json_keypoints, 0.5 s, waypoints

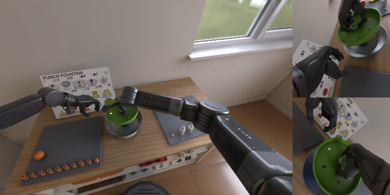R 483 139 922, -1 0 -100, 84 55 -1, 15, tips 17 26 107, 17 66 108, 6 45 63, -10 43 56, -22 42 51. L 476 307 923, 0 0 -100, -76 65 0, 38, tips 15 -20 124, 24 -73 125, 6 -73 125, -10 -41 66, -22 -39 60. Base. Head 0 46. Camera 75 3 1459, 69 0 -72, 0 -100 0
{"right": {"points": [483.8, 139.2, 1042.1, 468.4, 129.4, 922.3, 497.5, 148.3, 922.0], "thumb": [17.5, 25.7, 107.0], "index": [17.3, 66.1, 108.0], "middle": [6.3, 44.6, 62.9], "ring": [-9.9, 42.6, 56.1], "little": [-21.8, 41.6, 51.4]}, "left": {"points": [475.7, 307.5, 1043.2, 453.6, 325.9, 923.1, 498.0, 288.1, 923.3], "thumb": [14.9, -19.9, 124.3], "index": [23.9, -73.4, 125.4], "middle": [6.4, -72.9, 125.4], "ring": [-10.2, -40.5, 65.5], "little": [-21.5, -38.6, 59.8]}, "base": [0.0, 0.0, 0.000], "head": [0.001, 0.800]}

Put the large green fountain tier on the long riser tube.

{"right": {"points": [483.7, 139.0, 1030.0, 474.7, 133.2, 910.1, 491.5, 144.1, 910.0], "thumb": [17.9, 34.4, 103.2], "index": [19.0, 56.0, 103.1], "middle": [6.3, 44.6, 62.8], "ring": [-10.0, 42.8, 55.7], "little": [-21.4, 41.6, 51.4]}, "left": {"points": [475.5, 307.2, 1043.2, 453.5, 325.7, 923.0, 498.0, 287.8, 923.3], "thumb": [15.3, -19.3, 124.3], "index": [23.9, -73.7, 125.4], "ring": [-10.3, -40.7, 65.4], "little": [-21.2, -38.6, 59.7]}, "base": [-0.2, 0.5, 0.000]}
